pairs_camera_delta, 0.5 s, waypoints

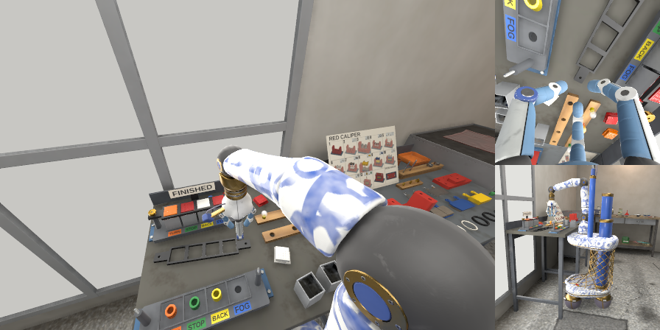R -26 197 551, 3 83 56, -12 -56 82, 37, tips 0 -26 146, 23 13 146, -23 14 146. Base. Head -4 34. Camera 1464, 0 -83 -56

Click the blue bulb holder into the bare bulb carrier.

position x=+11 y=-107 z=+163 rotation rx=+2.1 ry=+12.5 rz=+5.5 grip=+1 thumb thumb_x=+0 thumb_y=+0 thumb_z=+0 index index_x=+0 index_y=+0 index_z=+0 middle middle_x=-1 middle_y=-1 middle_z=+0 | base forward=+0 left=+0 turn_left=+0.0
